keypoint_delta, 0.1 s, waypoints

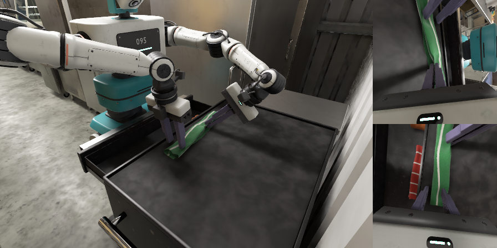R -34 401 539, 13 98 13, 78 -2 -62, 42. L 86 400 650, -64 72 27, -58 -68 44, 4. Base. Camera 1382, 0 53 85, 100 0 0

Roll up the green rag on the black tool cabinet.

R500507500500500501500500501 L500491502500504498516516486 B500500500
